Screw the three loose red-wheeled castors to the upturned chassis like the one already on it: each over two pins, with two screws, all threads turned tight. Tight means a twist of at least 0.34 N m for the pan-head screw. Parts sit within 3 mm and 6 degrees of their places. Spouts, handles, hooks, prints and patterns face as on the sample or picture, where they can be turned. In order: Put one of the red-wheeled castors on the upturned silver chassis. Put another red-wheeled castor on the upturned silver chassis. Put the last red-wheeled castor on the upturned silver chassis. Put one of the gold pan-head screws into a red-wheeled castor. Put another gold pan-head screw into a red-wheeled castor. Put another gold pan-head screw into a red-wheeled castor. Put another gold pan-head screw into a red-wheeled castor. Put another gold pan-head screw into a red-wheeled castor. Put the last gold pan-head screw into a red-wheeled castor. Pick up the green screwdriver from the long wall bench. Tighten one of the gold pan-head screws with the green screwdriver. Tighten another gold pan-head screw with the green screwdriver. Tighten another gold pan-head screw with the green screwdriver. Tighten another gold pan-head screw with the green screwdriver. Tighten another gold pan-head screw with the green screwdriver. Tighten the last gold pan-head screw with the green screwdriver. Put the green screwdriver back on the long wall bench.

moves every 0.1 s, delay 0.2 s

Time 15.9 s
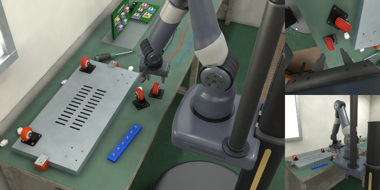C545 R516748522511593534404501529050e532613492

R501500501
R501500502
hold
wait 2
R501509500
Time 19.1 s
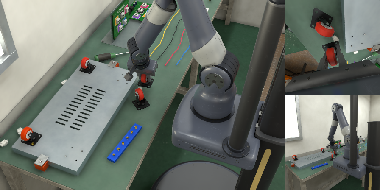C545 R502750529513593533406501534028e523618497

R465491516
R477499511500502501500
R489506506
R496505502
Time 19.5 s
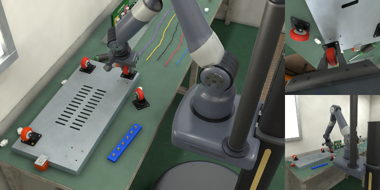C545 R485746537515593533407501537028e518621499

hold
R501499500
hold
hold
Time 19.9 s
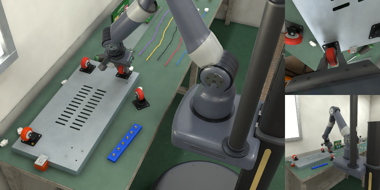C545 R481748538514593533408501539028e515623500

hold
hold
R502499499
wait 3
R501507500
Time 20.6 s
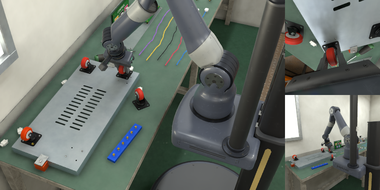C545 R482748538514593533408500539028e515623500

R501513500
R500513500
R500509500
R501507500
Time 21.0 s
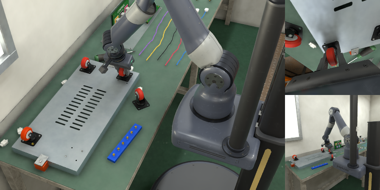C545 R482752538514593533408501539028e513625501

R501505500
R501503499
hold
R501500500
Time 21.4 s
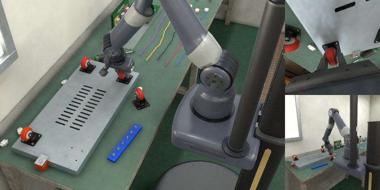C545 R482755538514593533408501538028e511627502

hold
R501499500
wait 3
R501500500500500500516
hold
hold
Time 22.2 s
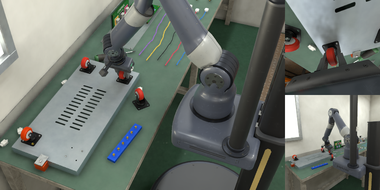C545 R482755538514593533408500539028e511627502

hold
hold
hold
R501491500500500500506
R501480500
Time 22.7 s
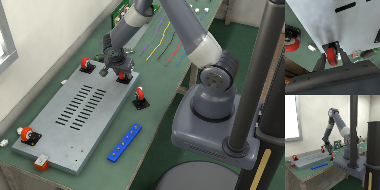C545 R482755538514593533408501539044e511627502

R501468500
R502459499500499500500
R506456493499493500500
R510461484498485500500
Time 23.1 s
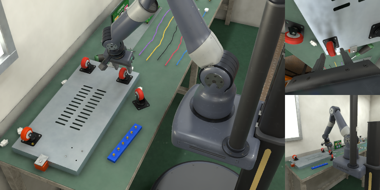C545 R482745538514593533408501538050e516623500

R516480476499477501500
R520499469499470501500
R521514467500467500500
R521522467501467500500
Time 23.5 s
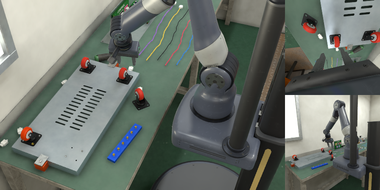C545 R488733528502594534400500506050e534612490

R520524469503470501500
R518522472503473501500
R513520480502481500500
R507518490501491500500
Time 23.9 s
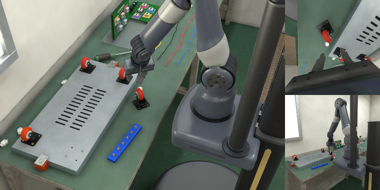C545 R496742516487593535406500465050e536610487

R503512496500496500500
hold
hold
hold
